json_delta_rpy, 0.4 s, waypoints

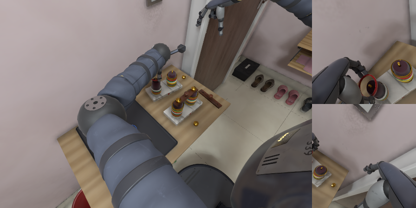R 540 -360 324, 0 0 -100, 100 0 0, 96, tips 15 -12 123, 24 105 124, 6 106 125, -10 40 66, -22 39 60. L 623 -111 148, -1 -5 -100, -97 26 0, 53, tips 15 -9 124, 24 -77 126, 6 -77 126, -10 -41 59, -21 -40 54. Base. Camera 209 222 645, 45 -35 -82, -65 -76 -3

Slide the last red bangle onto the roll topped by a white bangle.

{"right": {"position": {"x": 0.0, "y": -0.2, "z": -0.2}, "rotation": {"roll": 0.0, "pitch": -0.1, "yaw": 0.0}, "thumb": {"thumb_x": -0.1, "thumb_y": 0.3, "thumb_z": 0.1}, "index": {"index_x": 0.1, "index_y": 0.0, "index_z": 0.0}, "middle": {"middle_x": -0.6, "middle_y": 0.0, "middle_z": 0.0}, "ring": {"ring_x": 0.0, "ring_y": 0.0, "ring_z": 0.3}, "little": {"little_x": 0.5, "little_y": 0.2, "little_z": -0.2}}, "left": {"position": {"x": 2.6, "y": -1.8, "z": -36.0}, "grip": 0.40, "thumb": {"thumb_x": 0.5, "thumb_y": -6.5, "thumb_z": -0.1}, "index": {"index_x": -0.3, "index_y": 2.7, "index_z": -0.2}, "middle": {"middle_x": 0.0, "middle_y": 3.2, "middle_z": -0.9}, "ring": {"ring_x": -0.2, "ring_y": 0.3, "ring_z": 0.6}, "little": {"little_x": 0.7, "little_y": 0.4, "little_z": 0.6}}}
